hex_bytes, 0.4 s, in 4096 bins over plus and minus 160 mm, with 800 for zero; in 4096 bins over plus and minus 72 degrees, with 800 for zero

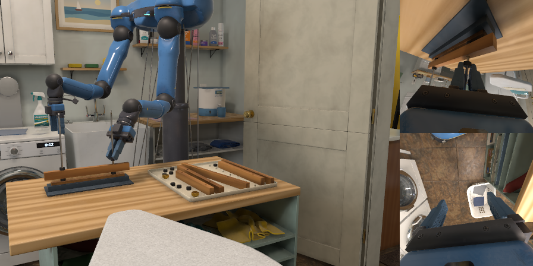R -663 254 1672, 0 100 0, 62 0 -79, 94. L -326 298 1321, -24 74 -62, 93 0 -36, 16. Base. Camera 1245, 0 16 99, 100 0 0

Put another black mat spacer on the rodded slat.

80080080080080080000085880286F800800800B48800800800
